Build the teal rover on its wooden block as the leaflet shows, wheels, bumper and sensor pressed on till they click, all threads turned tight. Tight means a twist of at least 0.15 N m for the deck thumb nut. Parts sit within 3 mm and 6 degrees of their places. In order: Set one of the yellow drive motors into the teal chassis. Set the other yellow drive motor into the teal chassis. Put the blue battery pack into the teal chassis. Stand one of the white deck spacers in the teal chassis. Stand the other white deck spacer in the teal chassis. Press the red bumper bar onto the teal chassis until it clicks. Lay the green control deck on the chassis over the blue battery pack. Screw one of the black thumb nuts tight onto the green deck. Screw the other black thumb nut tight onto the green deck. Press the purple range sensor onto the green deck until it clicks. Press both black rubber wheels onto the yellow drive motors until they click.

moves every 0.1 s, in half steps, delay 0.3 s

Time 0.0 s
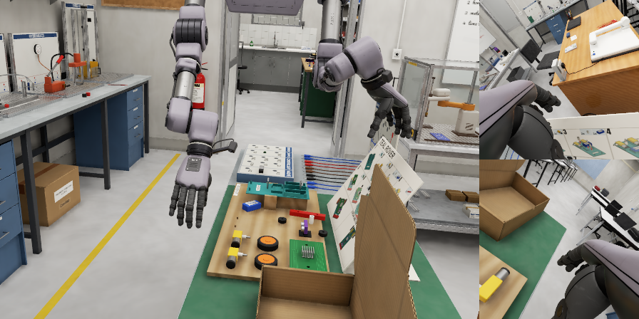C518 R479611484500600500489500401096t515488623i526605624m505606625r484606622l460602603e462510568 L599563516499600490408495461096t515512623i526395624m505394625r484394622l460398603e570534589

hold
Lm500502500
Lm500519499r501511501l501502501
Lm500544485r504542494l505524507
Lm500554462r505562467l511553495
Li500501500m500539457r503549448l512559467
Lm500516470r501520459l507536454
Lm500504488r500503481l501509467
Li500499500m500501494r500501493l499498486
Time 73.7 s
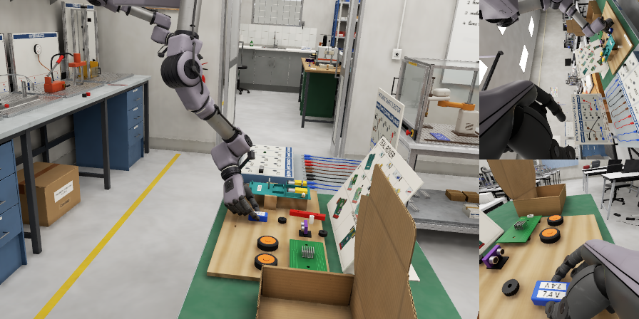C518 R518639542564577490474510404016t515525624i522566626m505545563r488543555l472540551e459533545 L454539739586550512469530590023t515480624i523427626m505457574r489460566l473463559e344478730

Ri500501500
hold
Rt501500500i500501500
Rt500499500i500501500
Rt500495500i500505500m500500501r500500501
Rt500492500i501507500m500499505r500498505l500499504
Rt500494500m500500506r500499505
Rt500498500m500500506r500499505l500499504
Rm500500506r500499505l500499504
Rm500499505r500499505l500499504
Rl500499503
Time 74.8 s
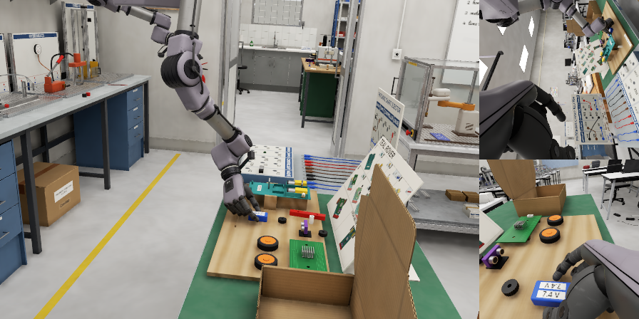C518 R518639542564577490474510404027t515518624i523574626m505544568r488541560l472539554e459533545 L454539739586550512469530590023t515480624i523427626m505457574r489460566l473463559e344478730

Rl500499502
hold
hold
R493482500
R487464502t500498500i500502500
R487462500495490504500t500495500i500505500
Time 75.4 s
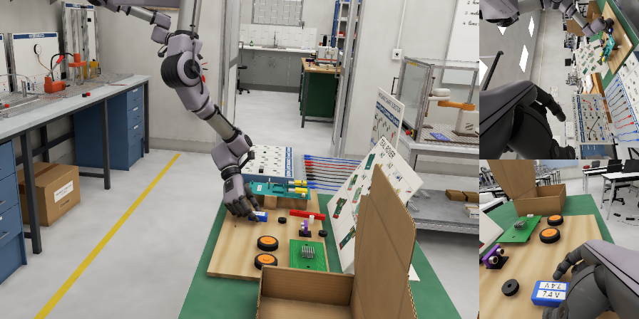C518 R518639542564577490474510404026t515518624i523575626m505543574r489540566l473538559e459533545 L454539739586550512469530590023t515480624i523427626m505457574r489460566l473463559e344478730

R494470499493478508500t500492500i501508500
R499480498490470510500t500490500i501510500
R502490496490468513500t500490500i501509500
R503496498490466513500
R504496495490464513500
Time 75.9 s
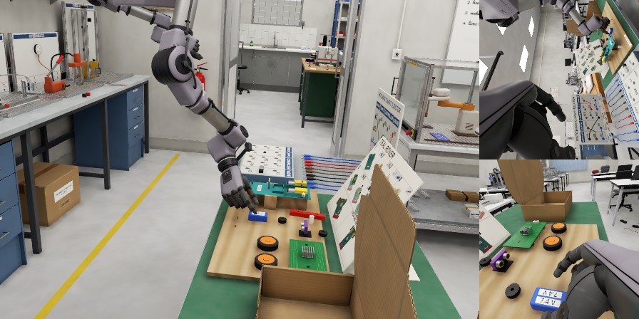C518 R515631542561579495486504401038t515510624i524583626m505543574r489540566l473538559e453529538 L454539739586550512470530590023t515480624i523427626m505457574r489460566l473463559e344478730

R503496498490464513500
R506496498490464513500
R505496496490466513500
R505496496490466513500
R505496496490464513500
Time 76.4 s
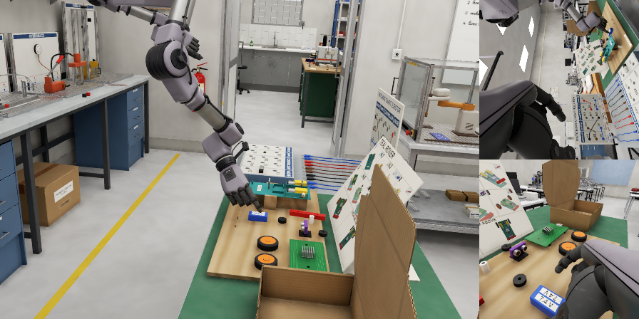C518 R516630542552586504514496401048t515504624i524589626m505543574r489540566l473538559e451526534 L454539739586550512470530590023t515480624i523427626m505457574r489460566l473463559e344478730

R506496498490464513500
R503496498488466514500
R504496499488466514500
R506496498490466513500
R505496496490464513500
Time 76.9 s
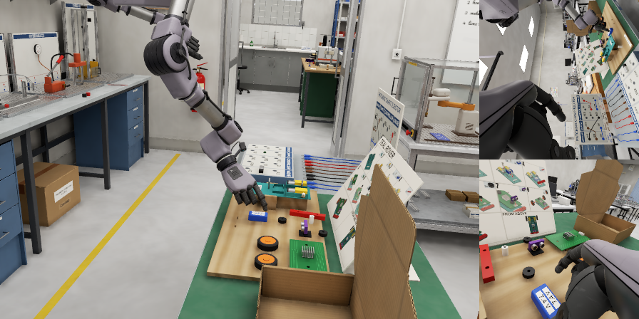C518 R517630541539592509546490412048t515503624i524589626m505543574r489540566l473538559e451523529 L454539739586550512470530590023t515480624i523427626m505457574r489460566l473463559e344478730

R504498499490466513500
R506498501490466513500
R504496499490466513500
R506496498490464513500
R506496498490464513500
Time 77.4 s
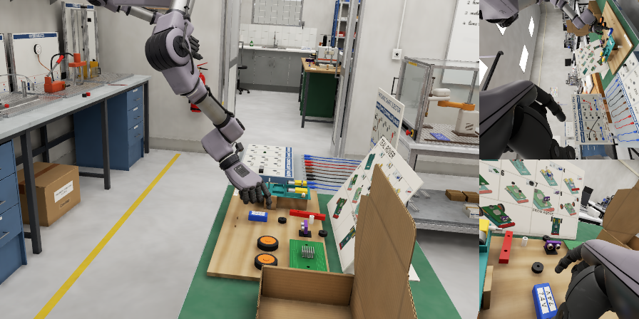C518 R518629541523597509574489434048t515503624i524589626m505543574r489540566l473538559e454518522 L454539739586550512470530590023t515480624i523427626m505457574r489460566l473463559e344478730

R504496499490466513500
R504496499488466514500
R506498501490468513500
R506498501493472510500
R502498499494478509500
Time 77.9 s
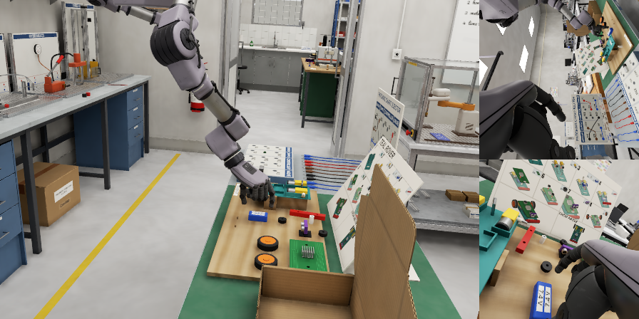C518 R518628541509600504592494461048t515503624i524589626m505543574r489540566l473538559e458513517 L454539739586550512470530590023t515480624i523427626m505457574r489460566l473463559e344478730

R502498499496488505500
hold
hold
R503516500
R504530499
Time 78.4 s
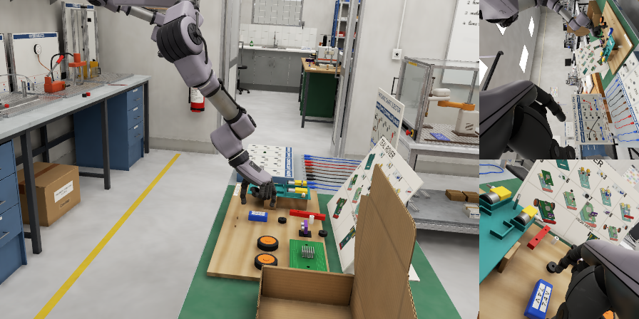C518 R519628541502600500597498477048t515503624i524589626m505543574r489540566l473538559e462511515 L454539739586550512470530590023t515480624i523427626m505457574r489460566l473463559e344478730

R504536502
R503536500500500503500
R500530500
R500522500
R499512498
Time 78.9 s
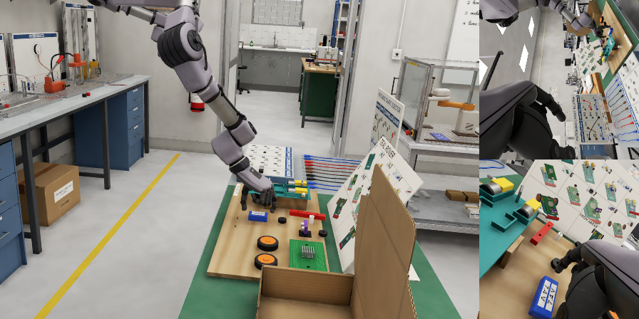C518 R519634541502600500597498477048t515503624i524589626m505543574r489540566l473538559e461515518 L454539739586550512469530590023t515480624i523427626m505457574r489460566l473463559e344478730

hold
hold
Rt500502500i500499500
Rt500505500i499496500
hold
Rt500505500i499496500
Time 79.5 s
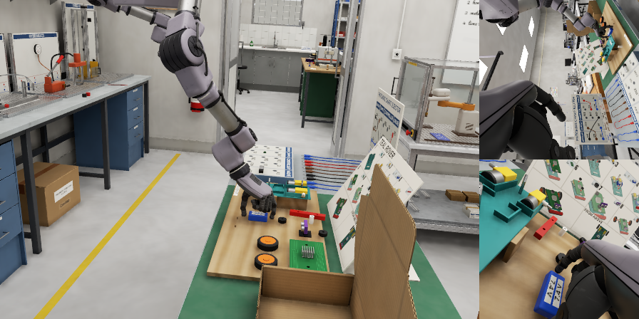C518 R519638540501600500597499477047t515504624i524589626m505543574r489540566l473538559e462519522 L454539739586550512469530590023t515480624i523427626m505457574r489460566l473463559e344478730

Rt500504500i499496500
Rt500504500i499495500
Rt500503500i499495500
Rt500503500i500500499
Ri500496499
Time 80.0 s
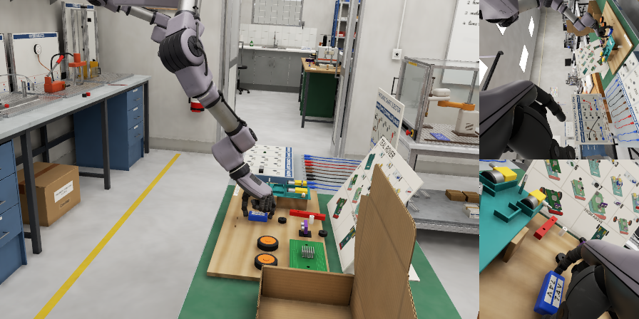C518 R519638540501600500597499477037t515511624i524582626m505543574r489540566l473538559e462519522 L454539739586550512469530590023t515480624i523427626m505457574r489460566l473463559e344478730

Rt501509500i499490499m500500497r500500498l500500498
Rt501513499i499485499r500500497
Rm500500497r500500497l500500497
Rt501515498i499485498m500500497r500500497
Rm500500497r500500497l500500498
Rm500500497r500500497l500500498
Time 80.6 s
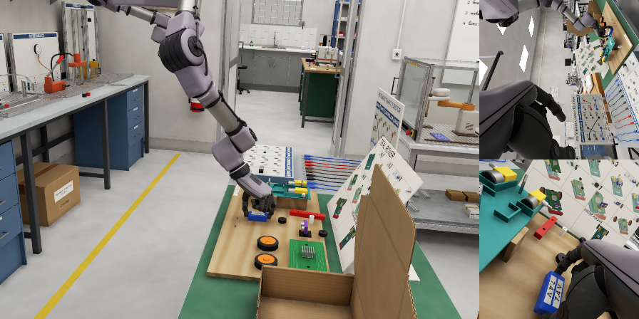C518 R519638540501600500597499477035t514512624i523579626m505543571r489540563l473538558e462519522 L454539739586550512469530590023t515480624i523427626m505457574r489460566l473463559e344478730

R501496502t503515499m500500497r500501497l500500498
R500480500
R500460500499500498500m500500497r500501498l500501498
R504450505496496488500
R504450515493492478500t502515498m500501498r500501498l500501498
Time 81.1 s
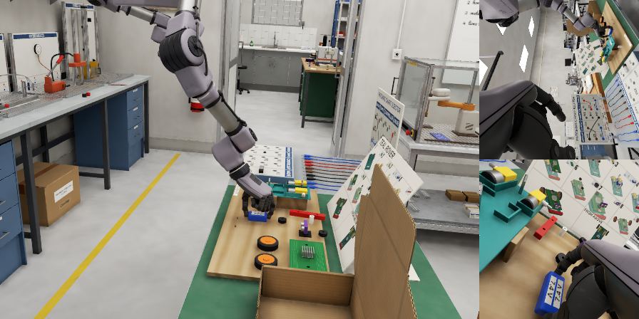C518 R519637541501600500597499477034t514512624i523579626m505543566r488541559l473538554e462518521 L454539739586550512469530590023t515480624i523427626m505457574r489460566l473463559e344478730

R504460522491488472500
R507468522492484469500
R508474524492482466500m500501499r500501499l500501499
R508480524494480465500
R508484524495478466500
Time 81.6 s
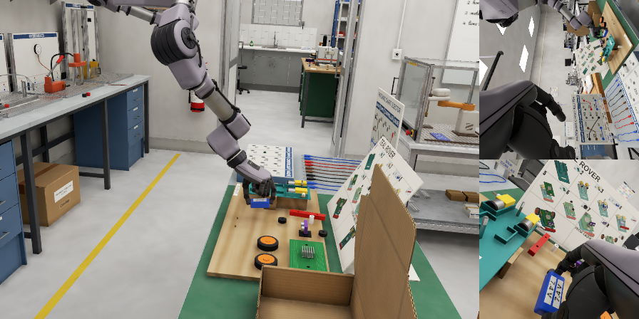C518 R521626543517599495597483484035t514512624i523579626m505544563r488542556l473539552e454514518 L454539739586550512470530590023t515480624i523427626m505457574r489460566l473463559e344478730

R508484524496474468500
R507486522497472472500
R508488521498470474500
R511488522498468477500
R511488524499466478500
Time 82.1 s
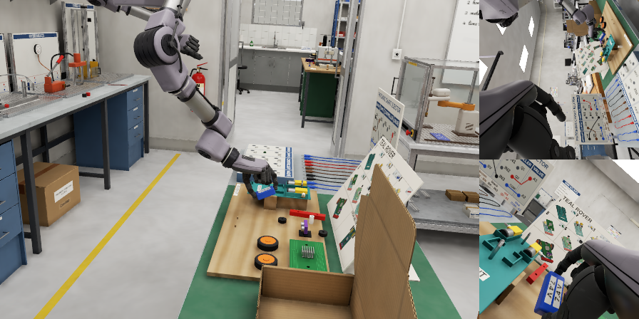C518 R524620549545589497589456505035t514512624i523579626m505545563r488543555l472540551e443519527 L454539739586550512469530590023t515480624i523427626m505457574r489460566l473463559e344478730

R510488523497464482500
R512490523498462487500
R514490522497462490500
R514490522497462492500
R514492522495462496500
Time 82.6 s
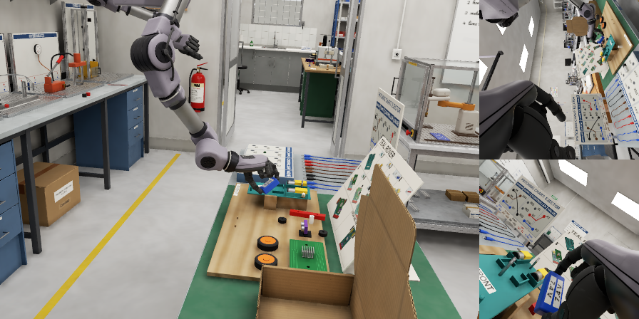C518 R527617556558580511575441531035t514512624i523579626m505545563r488543555l472540551e443523532 L454539739586550512469530590023t515480624i523427626m505457574r489460566l473463559e344478730

R516494521493460500500
R516494521491460504500
R516494521488462507500
R516494521484464509500
R517494522486466511500
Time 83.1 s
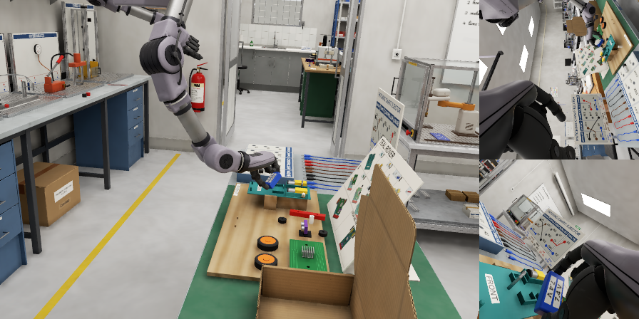C518 R531615562554580528558441557035t514512624i523579626m505545563r488543555l472540551e450524530 L454539739586550512469530590023t515480624i523427626m505457574r489460566l473463559e344478730

R518496524482468513500
R518498524480470513500t504515499l500501500
R518500527478472514500
R516502525476474515500
R515506526475476516500
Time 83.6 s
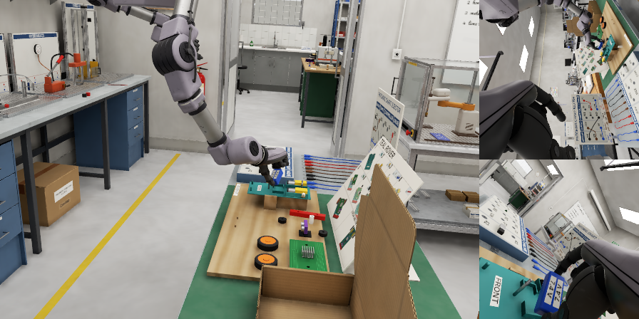C518 R534614568537588529541456580035t514512624i523579626m505545563r488543555l472540551e459522526 L454539739586550512470530590023t515480624i523427626m505457574r489460566l473463559e344478730

R515510524474478515500t501515498
R512520519478484511500
R506528511488490507500
R502522506495496504500
hold
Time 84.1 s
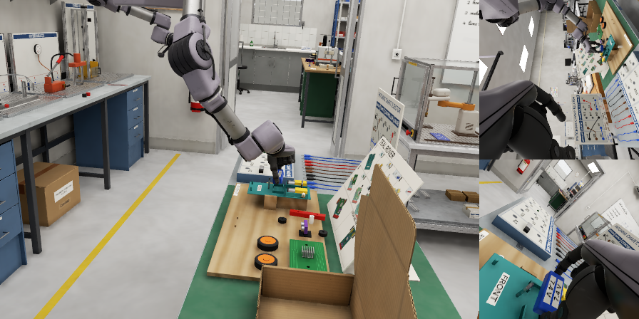C518 R538617574520597514526481594035t515512625i523579626m505545563r488543555l472541551e470522525 L454539739586550512469530590023t515480624i523427626m505457574r489460566l473463559e344478730

hold
hold
R500500500500498500500
R500502500500496503500
R501504502
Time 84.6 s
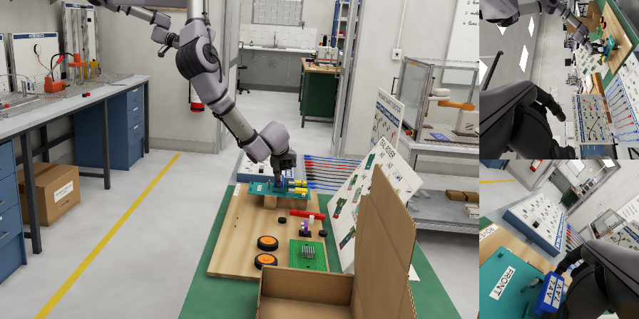C518 R538620575518598511524485596035t515512624i523579626m505545563r488543555l472541551e472524528 L454539739586550512469530590023t515480624i523427626m505457574r489460566l473463559e344478730

R502504503500498503500
R501508502
R502512499500498500500
R499508496
R498504494497500500500
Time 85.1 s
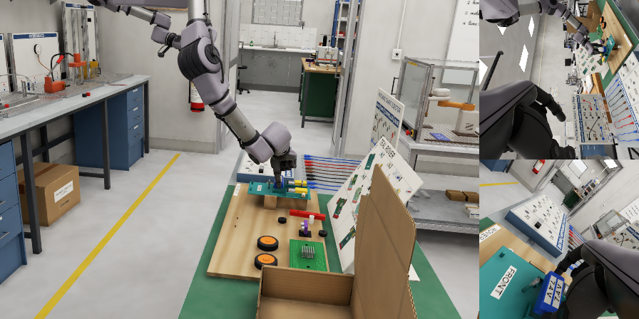C518 R538621575516598511522486596035t515512624i523579626m505545563r488543555l472541551e473524529 L454539739586550512469530590023t515480624i523427626m505457574r489460566l473463559e344478730

R500502497493500500500
R500502503488500501500
R501502504484500502500
R501502504486500501500
R498502504491500502500
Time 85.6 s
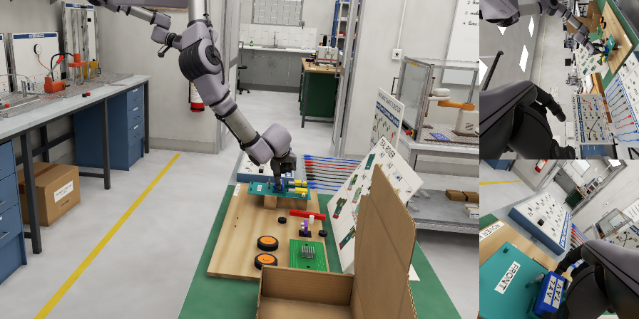C518 R538623575515599507522490597035t515512624i523579626m505545563r488543555l472541551e473525529 L454539739586550512469530590023t515480624i523427626m505457574r489460566l473463559e344478730

R495500504
R498500501501500512500
R504502499503500520500
R509504498504500522500
R507504500503500520500
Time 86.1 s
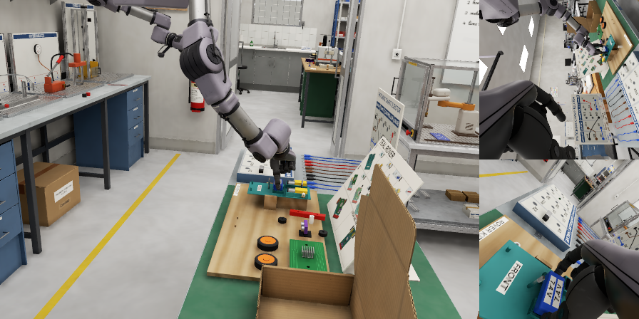C518 R538624575512599500522497597035t515512624i523579626m505545563r488543555l472541551e475524529 L454539739586550512469530590023t515480624i523427626m505457574r489460566l473463559e344478730

R504506499
R503506500
R497506500
hold
hold
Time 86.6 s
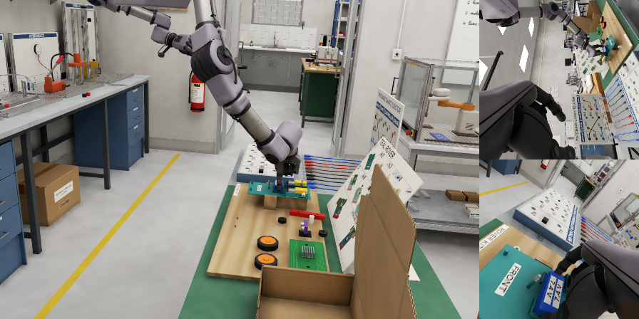C518 R539625575498600502523499597035t515512624i523579626m505545563r488543555l472541551e481526532 L454539739586550512469530590023t515480624i523427626m505457574r489460566l473463559e344478730

Rt501508499i500493499
Rt499500500i500499500
Rt500499500i500501500
hold
Rt501500500i500501500
Rt500499500i500501500
Rt500495500i500505500m500500501r500500501
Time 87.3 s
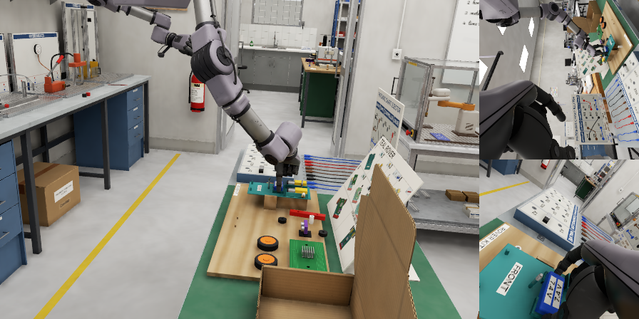C518 R538625575499600502522498597037t514511624i524581626m505545563r488543555l472541551e481526532 L454539739586550512469530590023t515480624i523427626m505457574r489460566l473463559e344478730

Rt501491500i501508500m500499505r500498505l500498504
Rt501494500i501506500m500499506r500499505l500499504
Rt500498500m500500506r500499505l500499504
Rm500500506r500499505l500499504
Rt500501500m500499505r500499505l500499504
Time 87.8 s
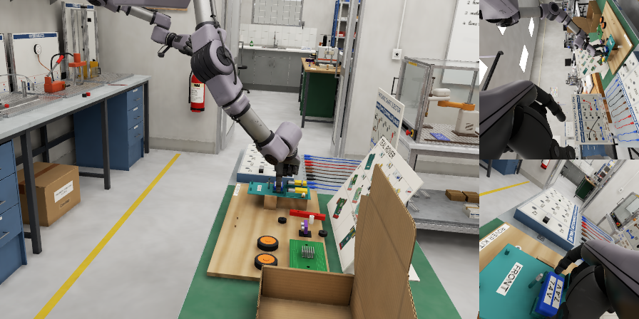C518 R538625575499600502522498597047t515504624i524588626m505544566r488542558l472539553e481526532 L454539739586550512469530590023t515480624i523427626m505457574r489460566l473463559e344478730

Rr500499504l500499503
hold
Rm500500501
R500490500
R502468499
R502442503507502502500t500503500i500497500
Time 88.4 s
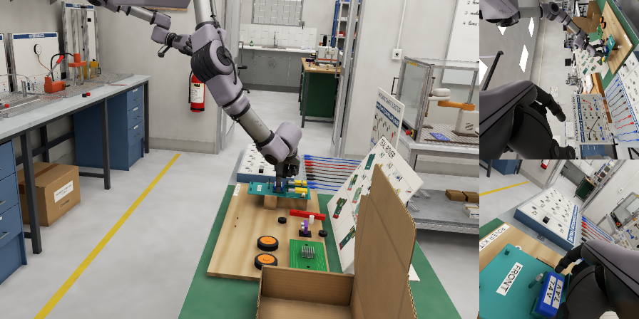C518 R538625575499600502522498597047t515504624i524589626m505543574r489540566l473538559e481526532 L454539739586550512469530590023t515480624i523427626m505457574r489460566l473463559e344478730

R501422512516508505500t500506500i499493500
R501412522525512506500t500509500i499490500
R502406526533514508500t500511500i499490500
R505408526536516508500t500510500i499490500
R505416524536516508500t500508500i499490500
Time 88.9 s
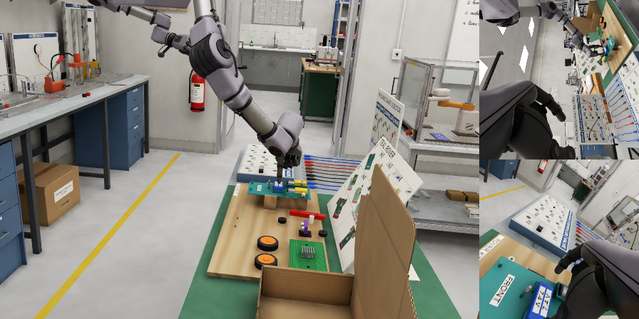C518 R539612577497600509526492596041t515508624i524584626m505543574r489540566l473538559e480518522 L454539739586550512470530590023t515480624i523427626m505457574r489460566l473463559e344478730

R505424524538516507500t500507500i500495500
R506434521536518505500t500507500i500495500
R507444520535518504500t500502499i499494499m500500499r500500499
R509448518537518502500t500499500i500498500m500501500r500499500
R508448517537518502500t500502500m500500501r500500501
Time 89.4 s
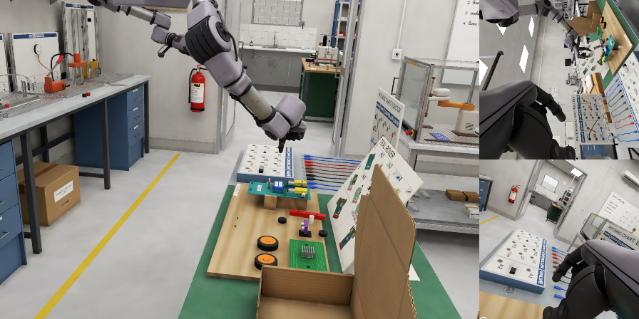C518 R540591584494593537538468587021t515520624i523570626m505543574r489540566l473538559e478510515 L454539739586550512470530590023t515480624i523427626m505457574r489460566l473463559e344478730

R508452514537518502500i500497500m500499500r500501500
R508456511537520502500t500509498i499491497m500500497r500501498l500500498
R510456510537520502500t500501500i500501500m500500499r500500499l500500501
R509460508536520501500m500500501r500499501l500500501
R510462507534520499500
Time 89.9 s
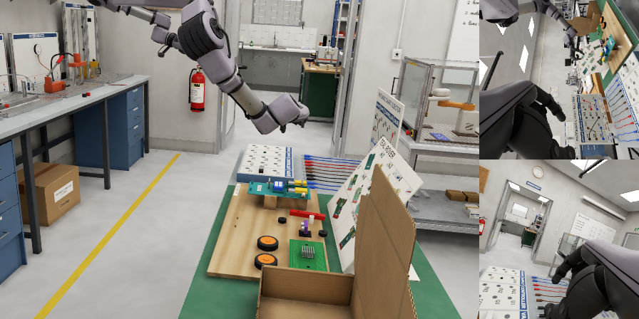C518 R542575590500574567553443563014t515525624i522565625m505543574r489541566l473538559e473509513 L454539739586550512470530590023t515480624i523427626m505457574r489460566l473463559e344478730

R509466506534522499500
R510468503533522500500
R508470501533522500500
R507472500532522499500
R508474497532524499500
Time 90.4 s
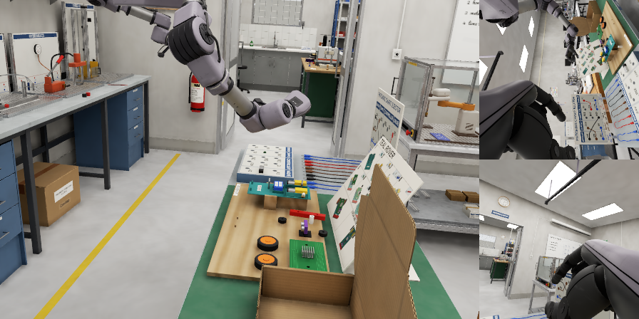C518 R545564592513550586562428532014t515526624i522567626m505543574r489540566l473538559e466513516 L454539739586550512469530590023t515480624i523427626m505457574r489460566l473463559e344478730

R506478495532524499500
R506480495532524499500
R506484495530526500500
R505486494530526500500
R502490493528526501500
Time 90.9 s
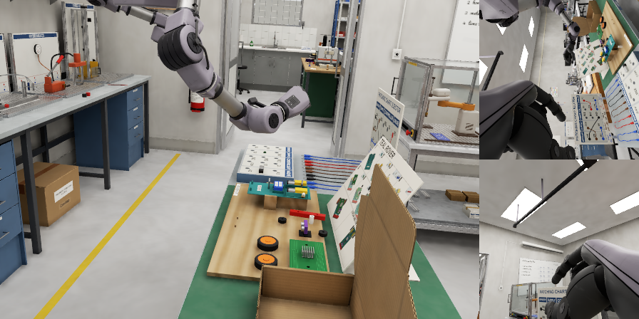C518 R548556592532524592565424497014t515526624i522567626m505543574r489540566l473538559e459519522 L454539739586550512469530590023t515480624i523427626m505457574r489460566l473463559e344478730

R501494492528526501500
R501498492528528501500
R503500490527528502500
R500500490525528504500
R497504490525530504500
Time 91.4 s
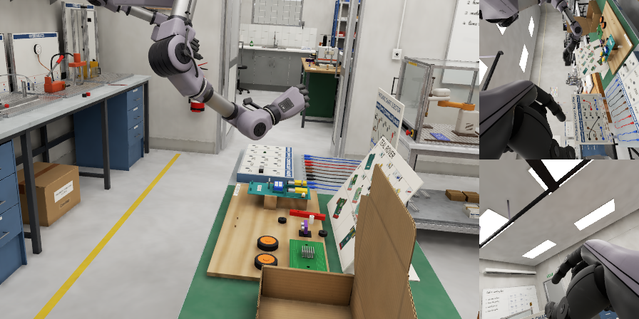C518 R549553590551503586561428466014t515526624i522567626m505543574r489540566l473538559e453524529 L454539739586550512469530590023t515480624i523427626m505457574r489460566l473463559e344478730

R496510491528530504500
R496514491526530505500
R496516491525530506500
R494516492523530508500
R490520493523530508500
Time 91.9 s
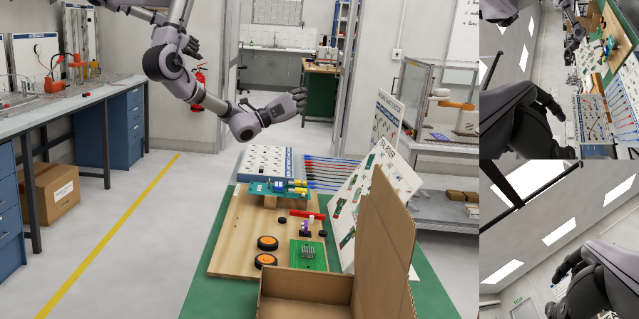C518 R550553586574484566548444433014t515526624i522567626m505543574r489540566l473538559e446530543 L454539739586550512469530590023t515480624i523427626m505457574r489460566l473463559e344478730

R488524494522530509500
R488528494523530510500
R488530497521530512500
R486530498521532512500
R484532499521530512500
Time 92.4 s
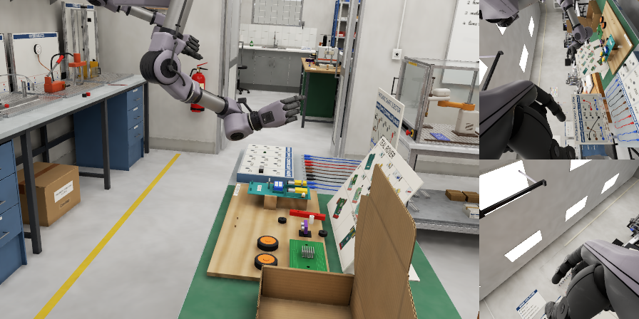C518 R548558583589479539530463412014t515526624i522567626m505543574r489540566l473538559e442533555 L454539739586550512469530590023t515480624i523427626m505457574r489460566l473463559e344478730

R483536500521530514500
R481540502520530517500
R481542504520530517500
R479540506520528517500
R478542507519528518500
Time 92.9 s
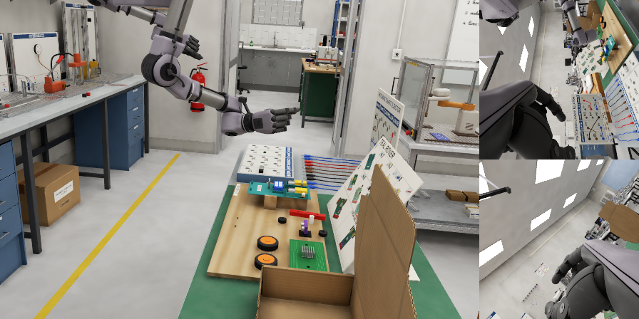C518 R545566581598484513510482402014t515526624i522567626m505543574r489540566l473538559e441535564 L454539739586550512469530590023t515480624i523427626m505457574r489460566l473463559e344478730

R476546511520528520500
R477548512520526520500
R475548514520526523500
R474548515518526524500
R473548518521526524500
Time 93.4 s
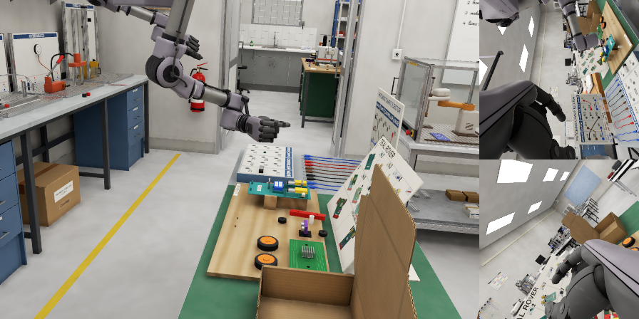C518 R538580582598502482482501402014t515526624i522567626m505543574r489540566l473538559e443537575 L454539739586550512469530590023t515480624i523427626m505457574r489460566l473463559e344478730

R473550520521524524500
R472552523519522526500
R471554524519522526500
R472554526520522527500
R470558527520522527500
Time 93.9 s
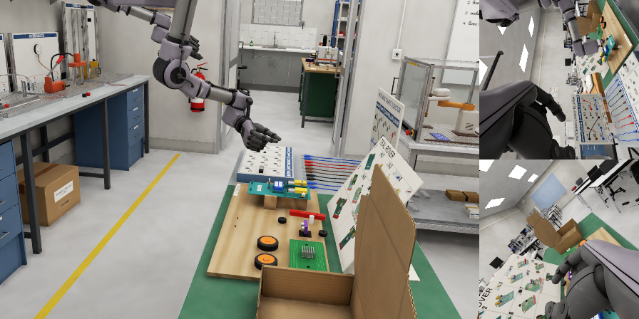C518 R531594586589527464460512409014t515526624i522567626m505543574r489540566l473538559e448539581 L454539739586550512469530590023t515480624i523427626m505457574r489460566l473463559e344478730

R470562527520520527500
R470570530520518530500
R471574532520516530500
R471578534523516530500
R474572529520514527500
